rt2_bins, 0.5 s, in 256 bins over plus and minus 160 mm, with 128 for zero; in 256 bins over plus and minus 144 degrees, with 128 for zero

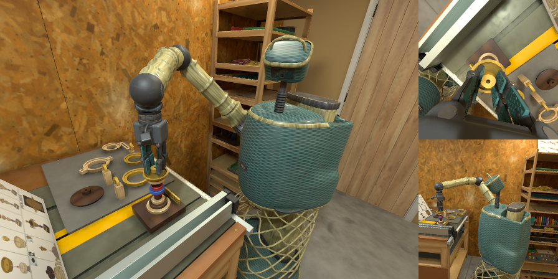R 624 142 1078, -1 -1 -100, 85 -53 0, 27. Base. Camera 658 668 1401, -34 -84 -41, -93 36 4

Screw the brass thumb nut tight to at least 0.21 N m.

0 128 128 128 129 127 75 254 128 128 128
